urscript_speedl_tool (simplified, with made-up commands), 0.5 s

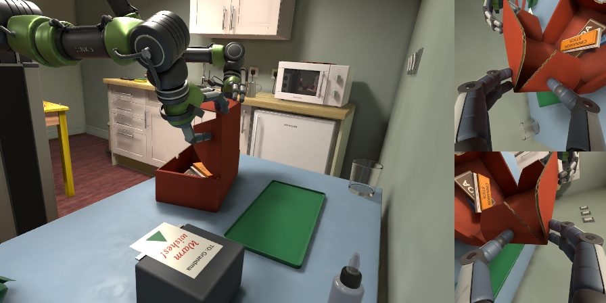R -23 131 612, 50 42 76, 39 -89 23, 55, tips 0 -36 145, 12 36 146, -12 36 146. L 32 129 842, 10 42 -90, -23 89 39, 54, tips 0 36 146, 12 -35 147, -12 -35 146. Base. Camera 358, 2 31 95, 100 -7 0

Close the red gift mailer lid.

right: speedl(in_tool([0.062, -0.040, -0.012, -0.13, 0.10, -0.38]), a=5)
right: rq_move(150)
right: set_thumb([0.000, 0.000, 0.000])
right: set_index([0.000, -0.002, 0.002])
right: set_middle([0.000, 0.000, 0.000])
left: speedl(in_tool([0.059, 0.040, -0.012, 0.14, 0.12, 0.38]), a=5)
left: rq_move(147)
left: set_thumb([0.000, 0.000, 0.000])
left: set_index([0.000, 0.002, 0.000])
left: set_middle([0.000, 0.000, 0.000])
set_base([0.000, 0.000, 0.000])
